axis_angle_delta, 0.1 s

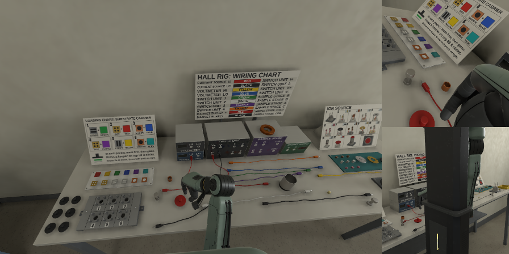R 47 415 111, -15 -9 -99, -52 85 0, 10, tips 19 36 149, 20 77 150, 8 53 90, -13 48 79. Base. Head 86 42. Camera 36 84 841, 5 74 -67, 100 -7 0

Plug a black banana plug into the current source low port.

position: -2.5 -2.7 -0.2; rotation: -0.35 0.59 -0.73 8.9; gripper: 1.0; thumb: 0.0 0.0 0.0; index: 0.1 -0.1 0.0; middle: -0.1 0.0 0.0; ring: 0.0 0.0 -0.1
base: 0.0 0.0 0.0
